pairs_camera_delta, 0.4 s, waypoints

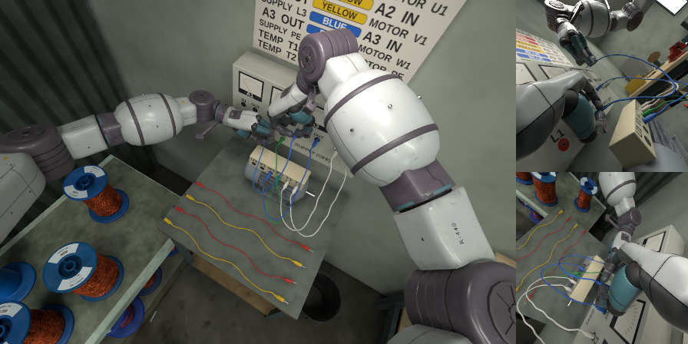R 103 -100 684, 35 56 75, -81 -22 55, 0, tips 24 44 133, 27 70 135, 9 55 83. L 39 -102 838, 72 48 50, -61 11 78, 0, tips 25 -46 133, 27 -69 135, 9 -54 90. Base. Camera 879, 8 -53 -85

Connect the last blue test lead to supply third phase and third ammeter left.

R: position x=+0 y=+0 z=+0 thumb thumb_x=+0 thumb_y=+2 thumb_z=-1 index index_x=+0 index_y=-3 index_z=-2 middle middle_x=+0 middle_y=+0 middle_z=+0 | L: position x=+8 y=-8 z=+7 grip=+1 thumb thumb_x=+2 thumb_y=-15 thumb_z=-8 index index_x=+3 index_y=+14 index_z=-8 middle middle_x=+0 middle_y=+0 middle_z=-8
